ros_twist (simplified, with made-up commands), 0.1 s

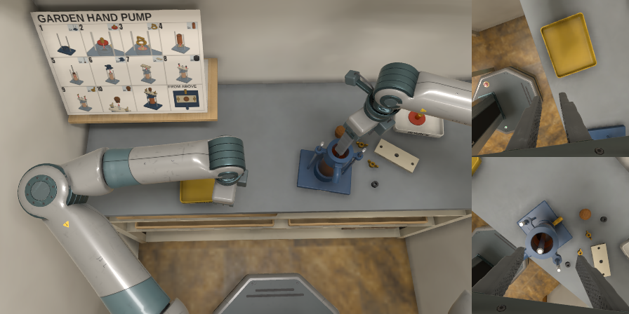R 567 -150 1065, 0 -1 -100, 55 -84 1, 89. L 450 180 1009, 0 0 -100, 98 -18 0, 31. Base. Camera 208 165 1916, 35 -1 -94, -2 -100 0

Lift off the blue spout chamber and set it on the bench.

right_twist: {linear: {x: -0.004, y: 0.020, z: -0.091}, angular: {x: -0.03, y: 0.04, z: -0.08}}
right_gripper: {position: 0.089}
left_twist: {linear: {x: 0.000, y: 0.000, z: 0.000}, angular: {x: 0.00, y: 0.00, z: 0.00}}
left_gripper: {position: 0.031}
cmd_vel: {linear: {x: 0.000, y: 0.000}, angular: {z: 0.00}}
